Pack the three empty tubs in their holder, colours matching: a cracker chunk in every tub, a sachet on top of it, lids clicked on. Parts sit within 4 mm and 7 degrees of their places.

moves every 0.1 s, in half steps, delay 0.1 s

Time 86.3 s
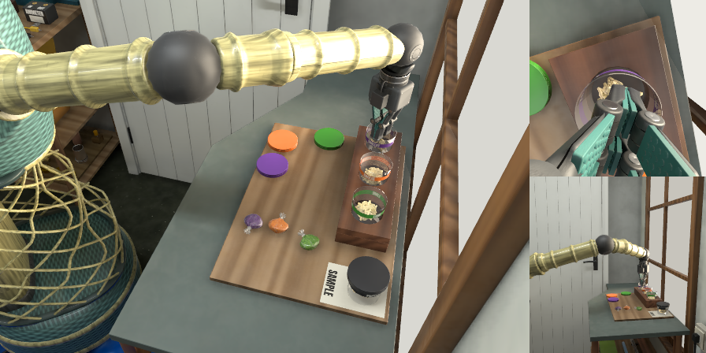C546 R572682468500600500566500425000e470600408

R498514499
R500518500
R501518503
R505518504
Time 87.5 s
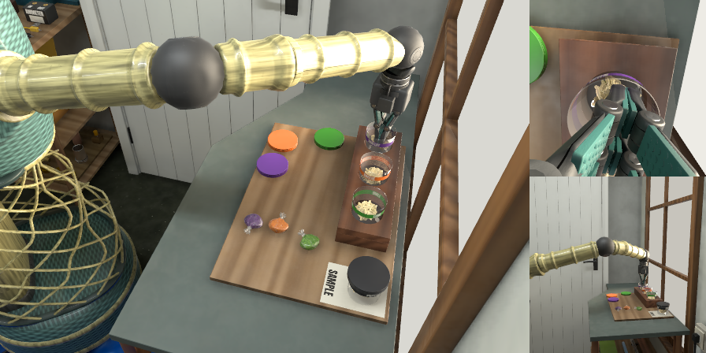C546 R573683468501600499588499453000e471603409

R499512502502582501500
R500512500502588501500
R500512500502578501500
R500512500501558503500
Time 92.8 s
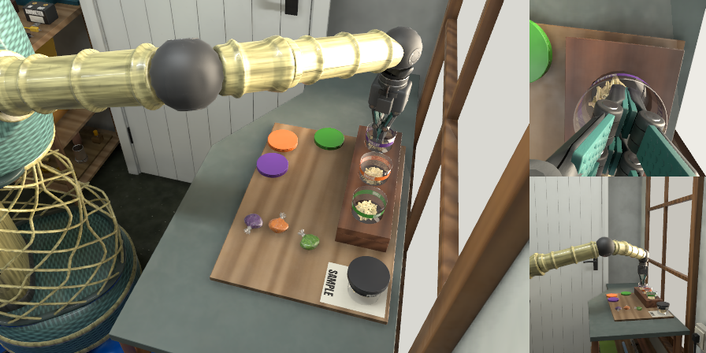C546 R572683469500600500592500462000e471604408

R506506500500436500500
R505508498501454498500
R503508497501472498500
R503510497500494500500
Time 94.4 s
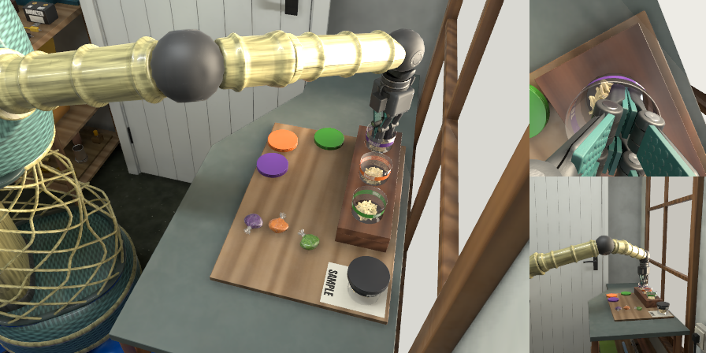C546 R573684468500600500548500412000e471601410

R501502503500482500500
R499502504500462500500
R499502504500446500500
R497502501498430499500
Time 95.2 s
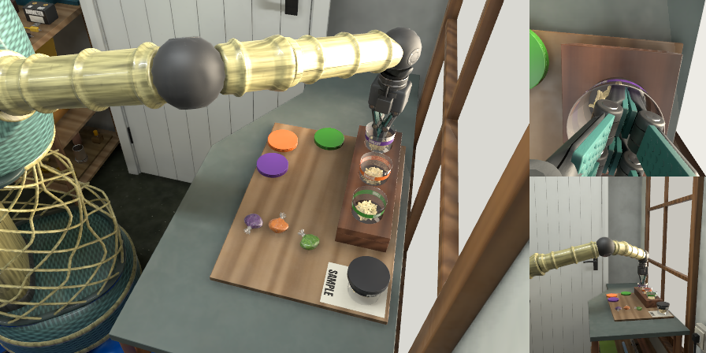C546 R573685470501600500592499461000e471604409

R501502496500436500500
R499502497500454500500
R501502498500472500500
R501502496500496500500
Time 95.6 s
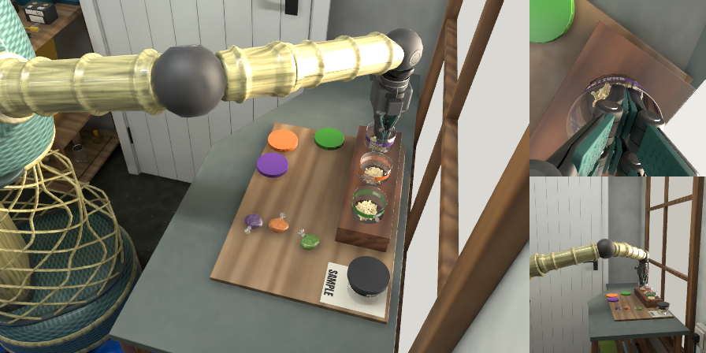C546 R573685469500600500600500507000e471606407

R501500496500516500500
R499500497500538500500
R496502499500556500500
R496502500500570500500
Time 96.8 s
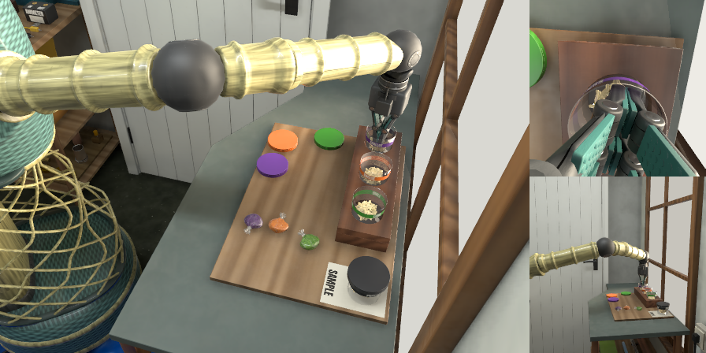C546 R572685469500600500588500452000e471604408

R498456499
R497454501
R500472500
hold
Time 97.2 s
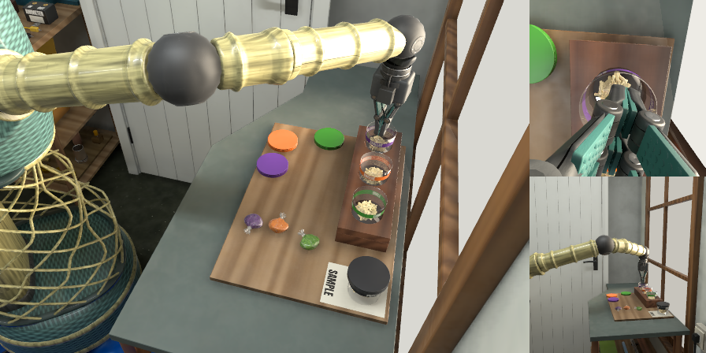C546 R572676469501600500588499452000e470601408

hold
hold
R497498501500502500540
R497498501500502500540
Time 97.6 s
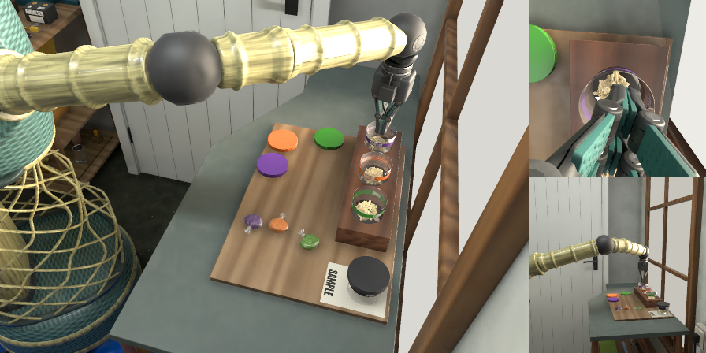C546 R573676469500600500588500452000e470601408

R500500500500500500540
R501500498500500500538
hold
R498500499
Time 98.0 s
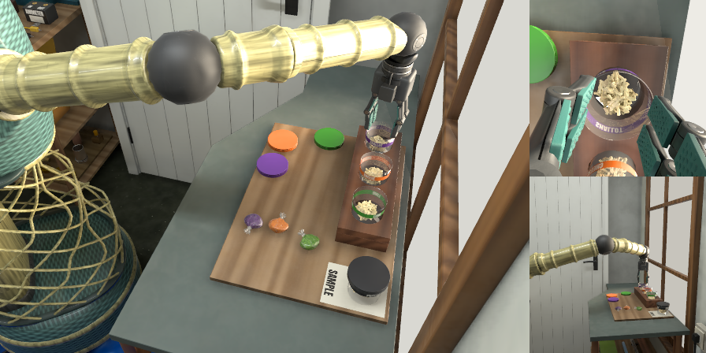C546 R573676469500600500588500452054e470600408

R498502499
hold
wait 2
R488486491500502500495
R474474478500506500500
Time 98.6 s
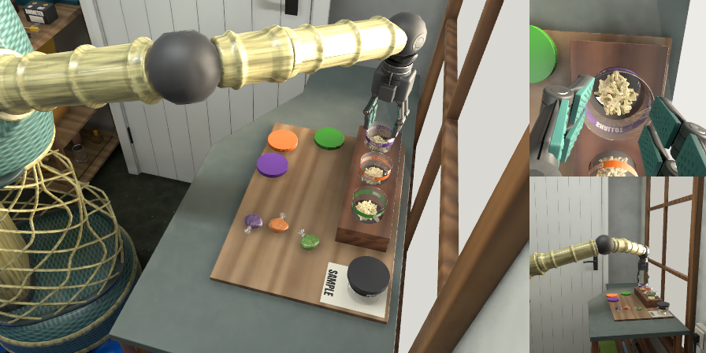C546 R572676469500600500587500452054e470600408

R453472455502512501500
R433482439502516501500
R424494429500522500500
R420500428500526500500
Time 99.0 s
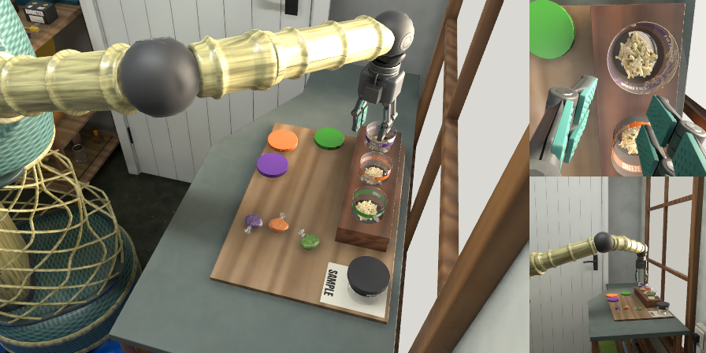C546 R561670458501600500582499443049e463596395

R420504428499526502500
R419508425501526503500
R419512425501526503500
R421514426499528502500
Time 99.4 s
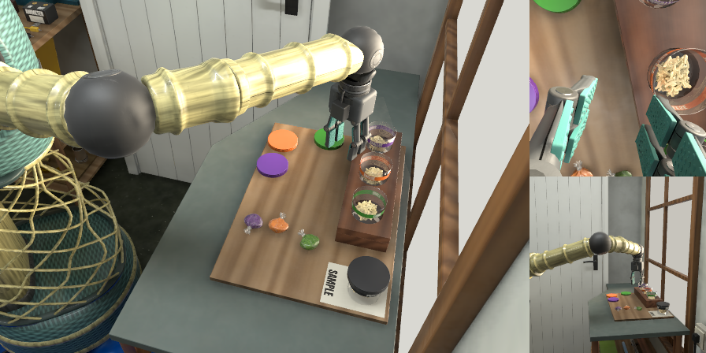C546 R544671443501600500570499428049e450596373

R420518428499528502500
R419522430499526502500
R422526429499526502500
R424530429499526502500
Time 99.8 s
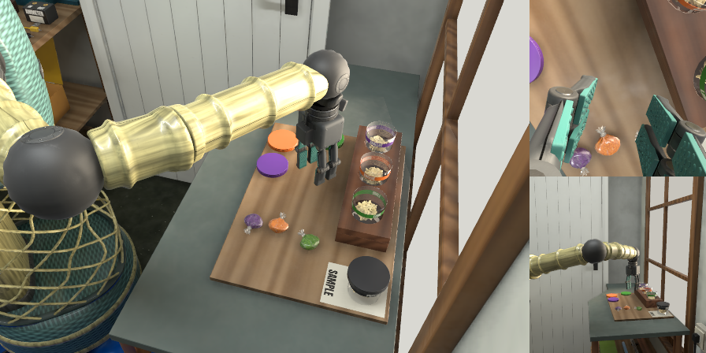C546 R527675427501600500554499416049e436604353

R425538432499524502500
R431544438499520502500
R451548454499516502500
R472544473499510502500
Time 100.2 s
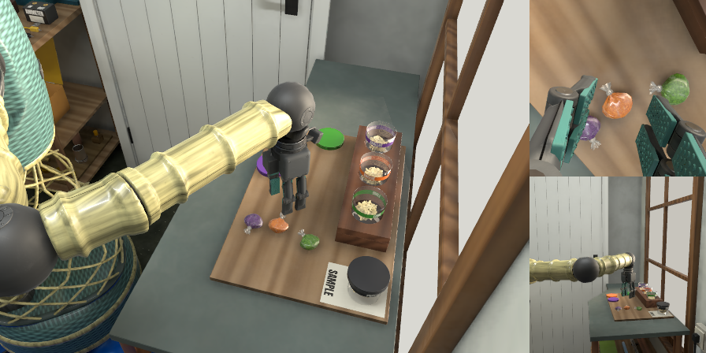C546 R512682414501600500539500408049e421621337

R487528489499504504500
hold
hold
hold
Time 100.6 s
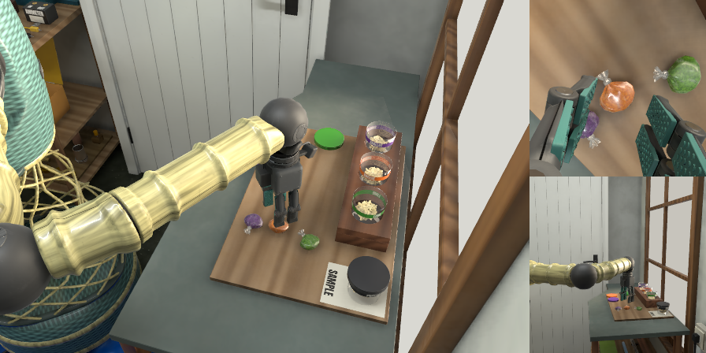C546 R509687411500600500537500407049e417628334

R498524499500506500500
R497544501500512500500
R497550501500510500500
R499544502501506498500
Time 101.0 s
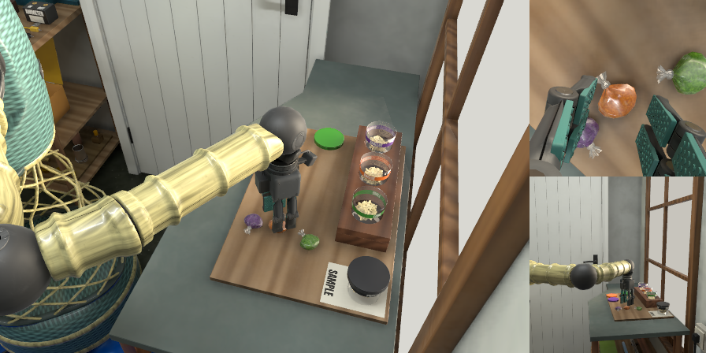C546 R509693411500600500532500405049e417628334

R497534501
R498524499
R500512500500500500500
hold
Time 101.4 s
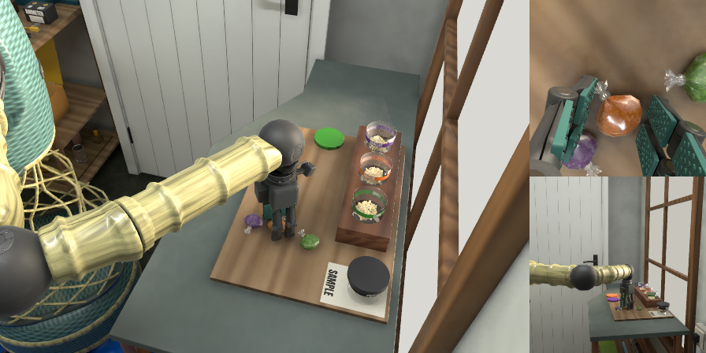C546 R509699411500600500530500405050e417629334

hold
hold
R500502500500500500487
hold
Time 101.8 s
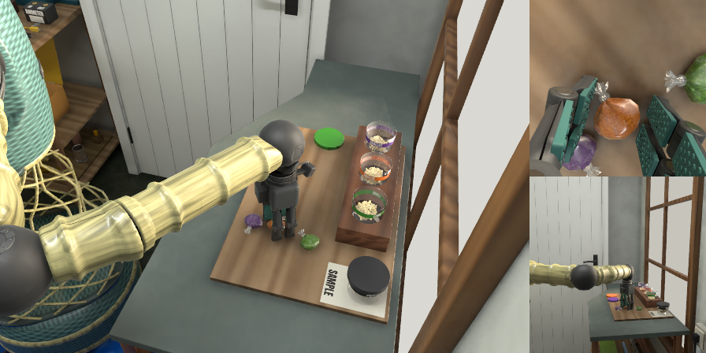C546 R509699411500600500530500405049e418629334

hold
hold
hold
hold
R499480502500498500500
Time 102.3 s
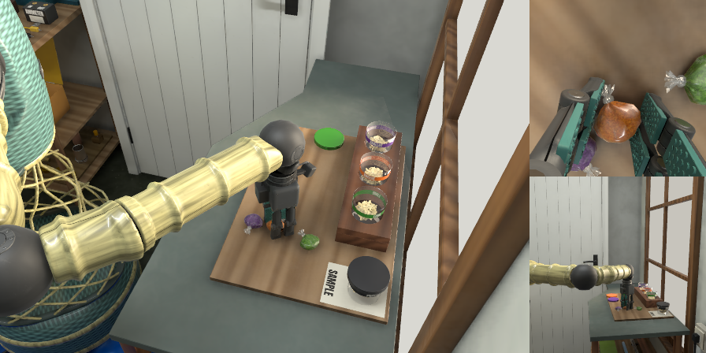C546 R509699411500600500530500405037e418629334

R503458503500494500500
R519436511500482500500
R541426521500466500500
R560430533502450501500
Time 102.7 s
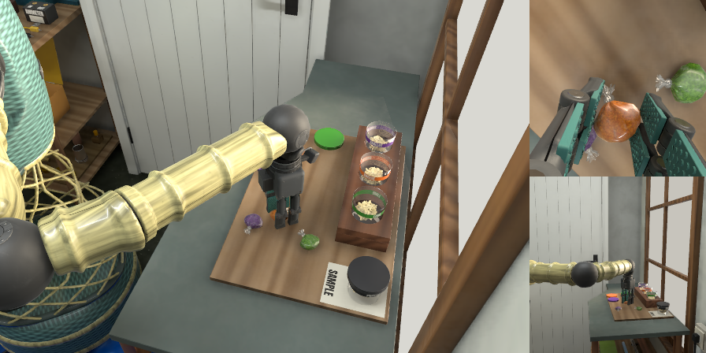C546 R512689413500600500539500408037e419626335

R573442540502436501500
R581452540503430499500
R584458544503428497500
R584466544503428497500
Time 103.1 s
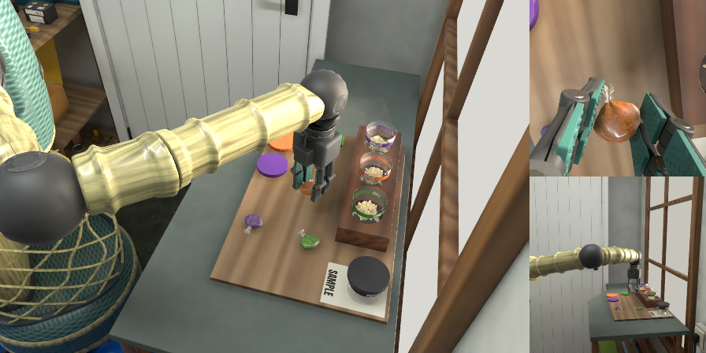C546 R528676421499600502577502436037e431608347

R588470545503428497500
R590478546503428497500
R590484546503428497500
R590492544504432495500
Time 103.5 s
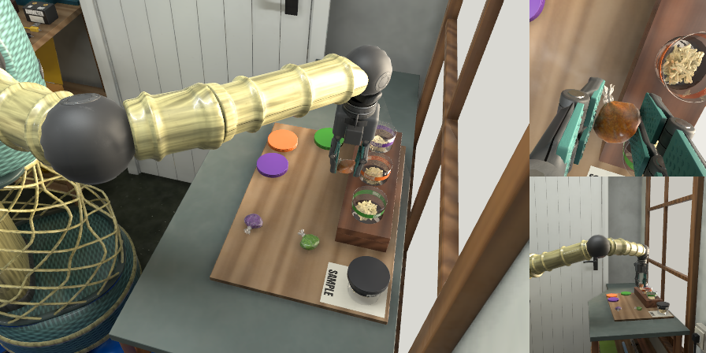C546 R548670431498600504599503486037e445599364

R585500542504438495500
R566514530501454496500
R542524520501470496500
R519518507501486496500
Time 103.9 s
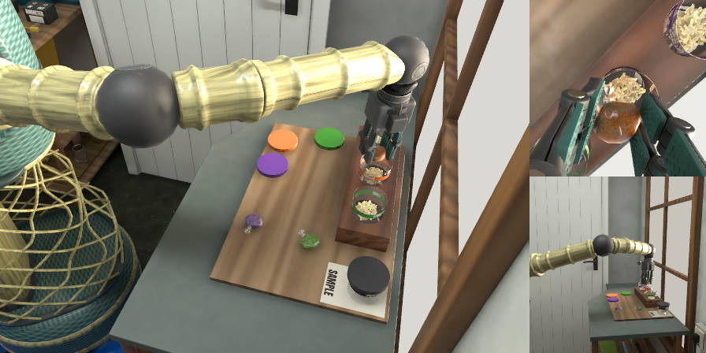C546 R564671440497600506597501526037e457599381

hold
hold
hold
R496512505
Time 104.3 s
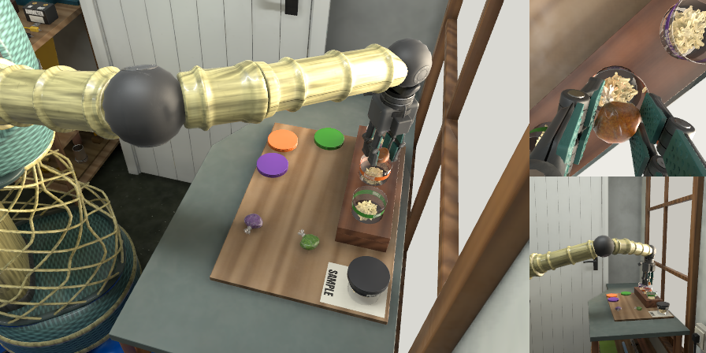C546 R565672440498600506596500530037e459600383

R494520511
R495520509
R499516504
hold
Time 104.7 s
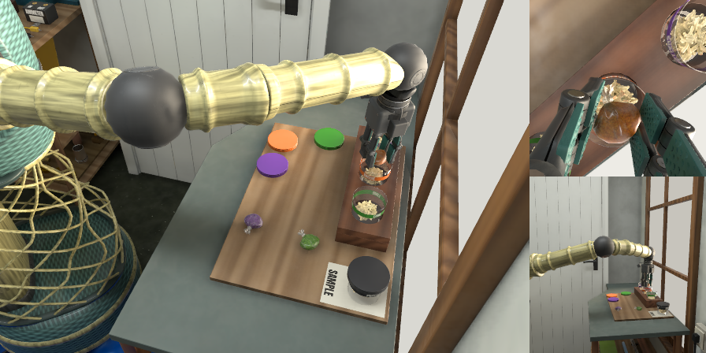C546 R564676442498600506596500530037e459601383

hold
R498500499
hold
R498502499500500500517
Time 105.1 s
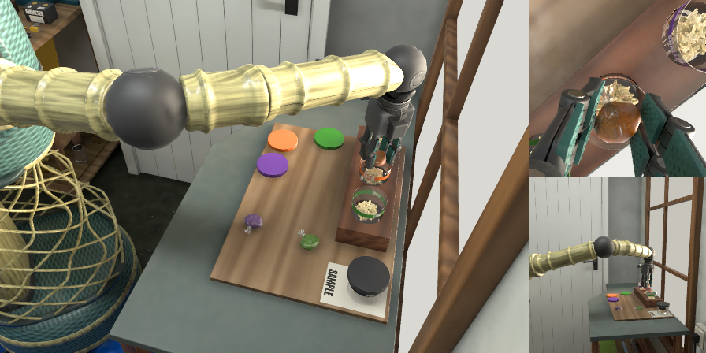C546 R564676442498600506596500529037e459602383

hold
R500500500
R500500500
hold
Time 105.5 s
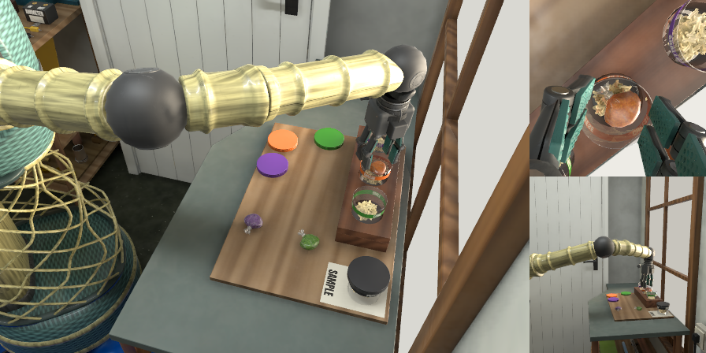C546 R564676442498600506596500529054e459602383

hold
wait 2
R492496493501486492496
R484490486500470483500
R479490482499466478500
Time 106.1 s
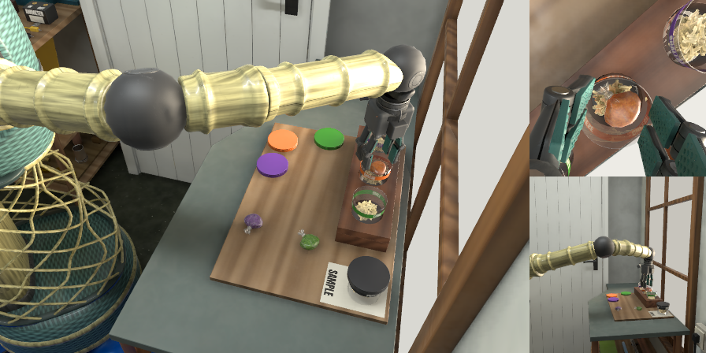C546 R564676442500600506594498533053e458602382

R480498484501468481500
R488522491500480489500
R497540497
R499540502
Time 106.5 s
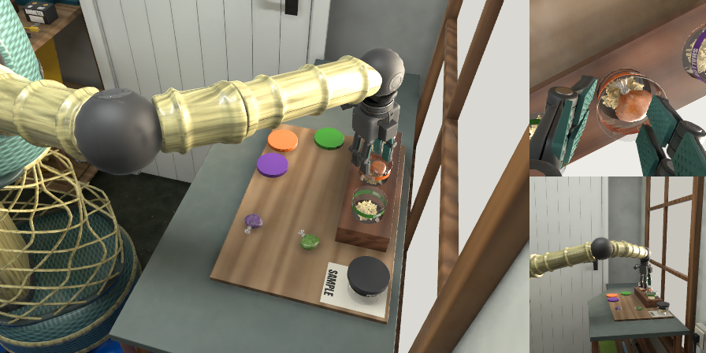C546 R560676438512599507584486553050e452603371

R497530501
R496516499
R495506496
R495502496
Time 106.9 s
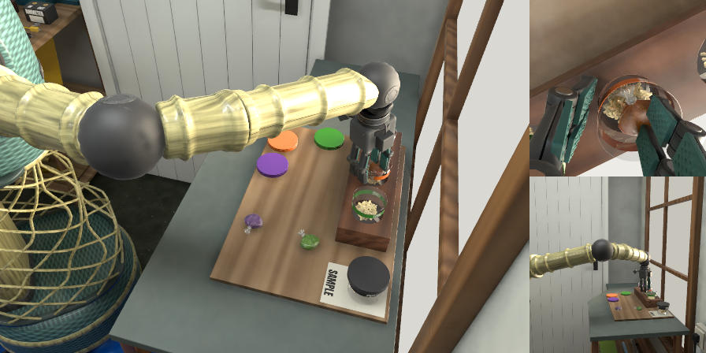C546 R560682438512599507584486553050e453605371

R494502493
R494502493
R495502496
R498492499
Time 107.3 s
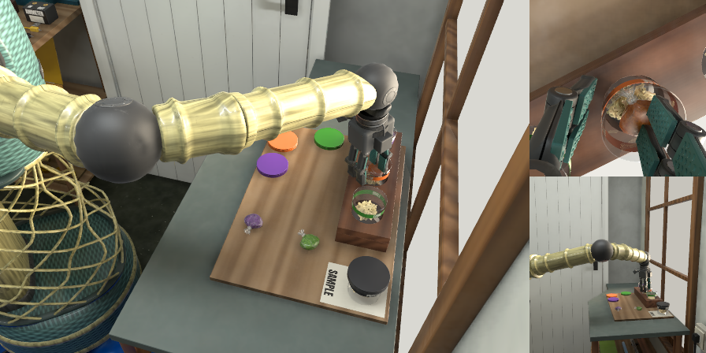C546 R559682437512599507584486553050e452605370

R502480501
R501466503
R503460503499500502500
R521474512493500512500
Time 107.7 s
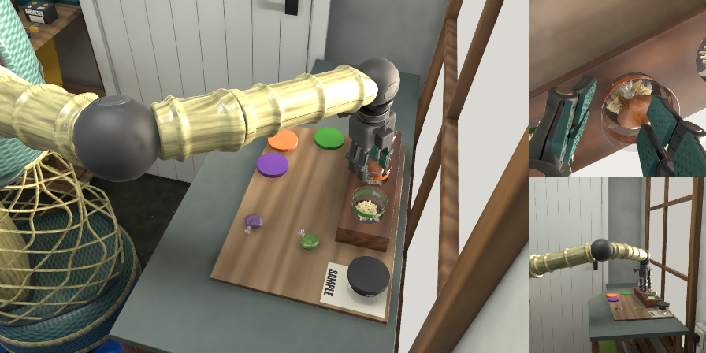C546 R559678437512599507584486553050e451604370

R538496525485500522500
R532508524487500519500
hold
R497498497
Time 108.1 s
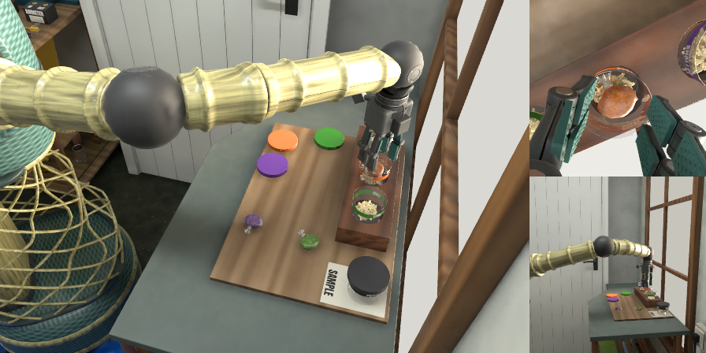C546 R565676441500600500585500553050e459601384

hold
hold
hold
R498500506
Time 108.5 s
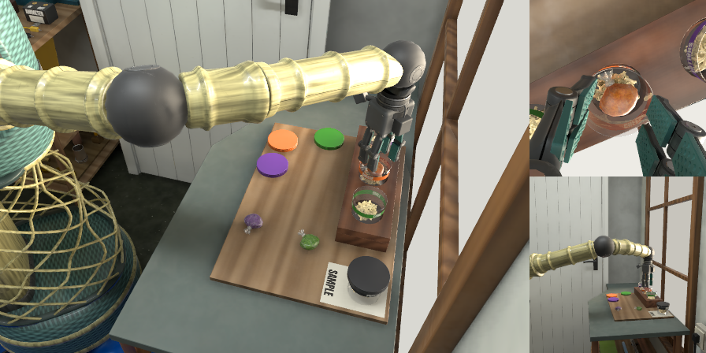C546 R565676440500600500585500553050e460601384

R499500504
hold
hold
R499500502
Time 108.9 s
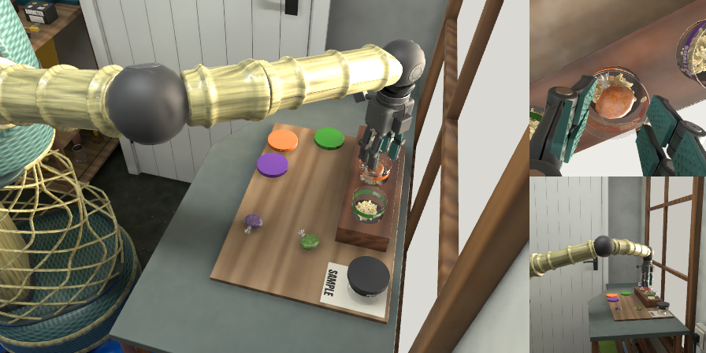C546 R565676441500600500585500553050e460601385

hold
R498500499
R489490490
R477478477
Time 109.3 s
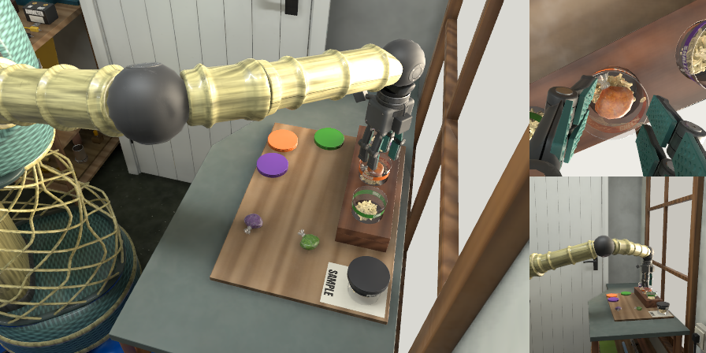C546 R565675442500600500585500553050e460601385

R455476454500502500500
R439480435500504500500
R430488425502504501500
R428494424502504501500
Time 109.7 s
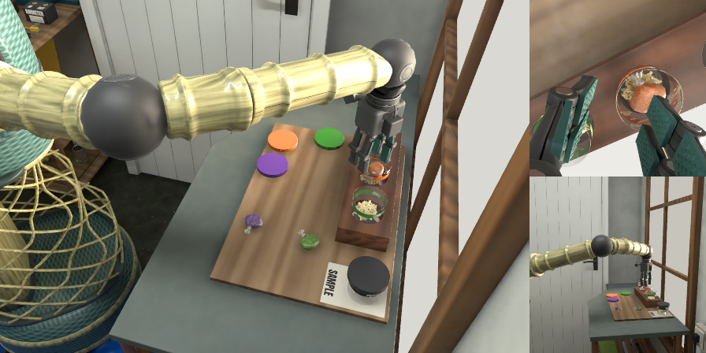C546 R556671432501600500585500552050e452600373

R428504424499504502500
R427512426499504502500
R429522427499504502500
R431534428499504502500
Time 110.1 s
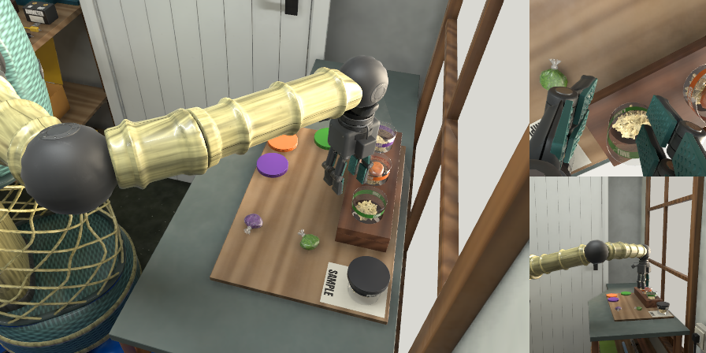C546 R541671416501600500587499550050e438606354

R439550435499504502500
R449564447499504502500
R469564467499504502500
R486552486
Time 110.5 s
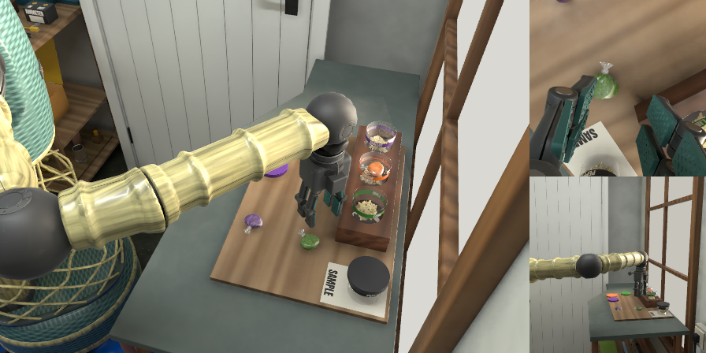C546 R528680403501600500588499547050e425620340

R494530498
hold
hold
R500502500
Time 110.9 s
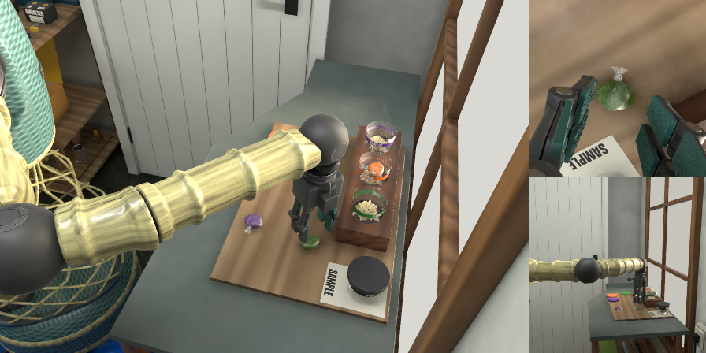C546 R526687401500600500589500546050e423623338

R500502500
hold
R498500499
R499500497
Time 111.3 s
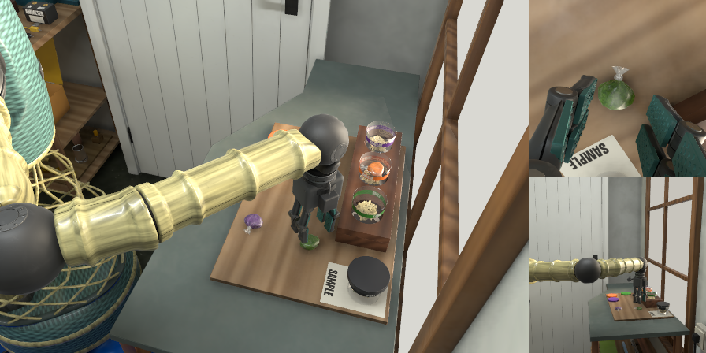C546 R526687401500600500589500546050e423623338

R499500497
hold
hold
R497522501
R497542503
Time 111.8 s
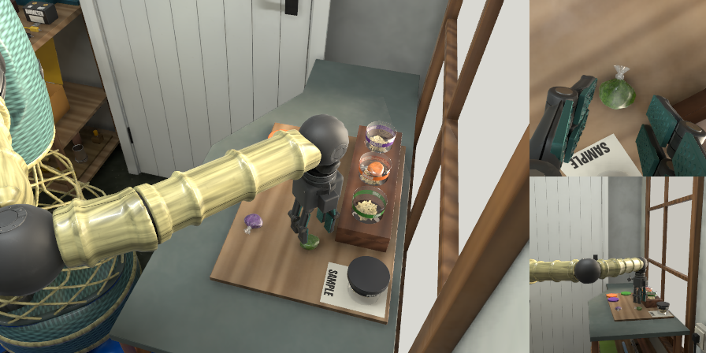C546 R526687400500600500589500546050e423623338

R497550503
R497544501
R499534502
R499524502
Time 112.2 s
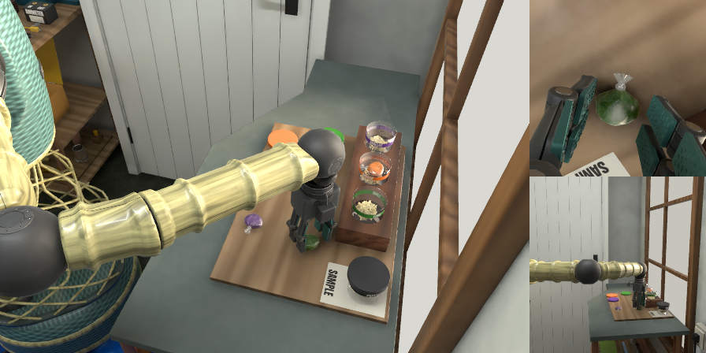C546 R525696401500600500589500546050e423624338

R500512500
R498504499
hold
hold
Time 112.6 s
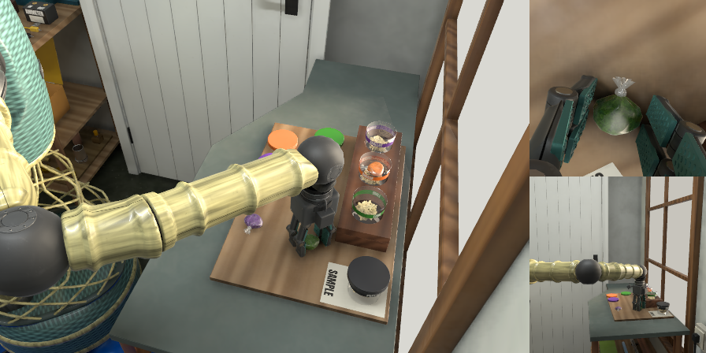C546 R525699401500600500589500546050e424624338

R500500500500500500487
hold
hold
hold
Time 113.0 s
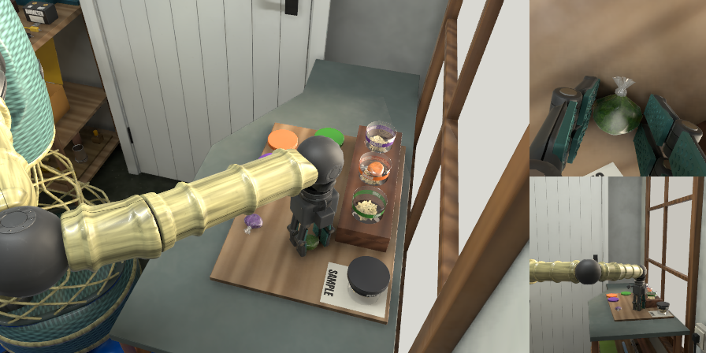C546 R525699401500600500589500546039e424624338

hold
hold
R499480502
R501454503
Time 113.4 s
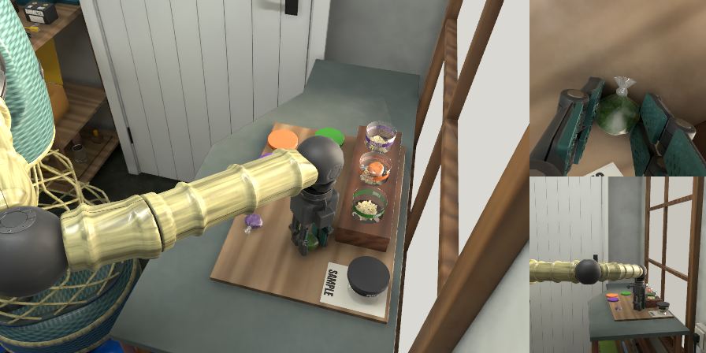C546 R525699401500600500589500546037e424624338

R507424505500494500500
R517406506501484503500
R535406515502472505500
R556418523502464505500
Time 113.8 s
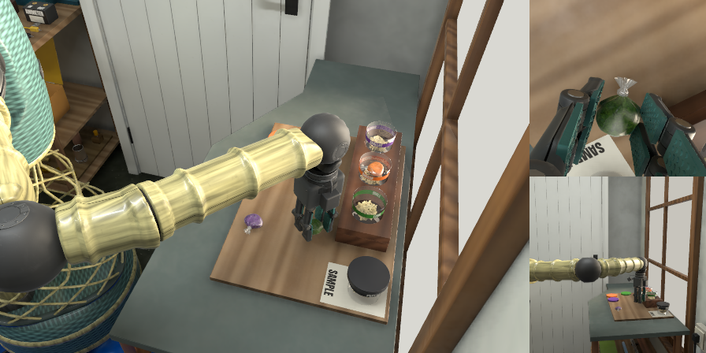C546 R527684401500600501586500551037e424621339

R576434532504458506500e561438565
R587452536504458506500e571444579
R591478536505458504500
R591496536506460502500
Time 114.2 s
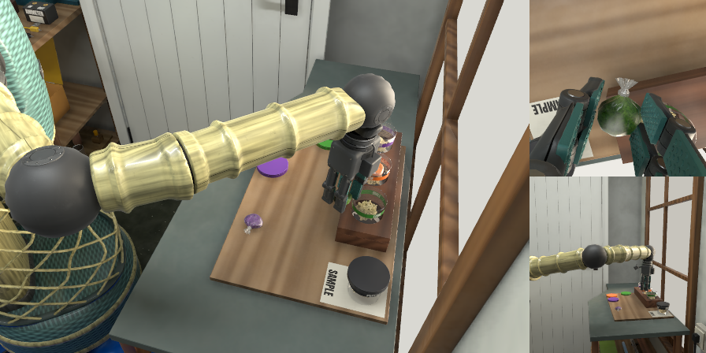C546 R542669407494600503568502574037e437608353

R569518527504468501500
R541532515502478501500
R516526504
R503512499501498498500
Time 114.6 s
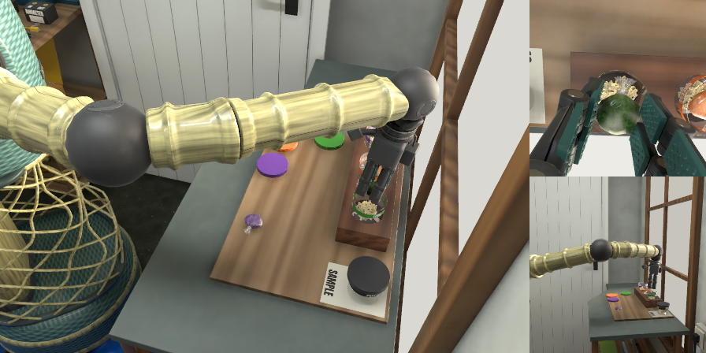C546 R557671413490599505548500588037e450605368

hold
hold
R500508500
R501516498
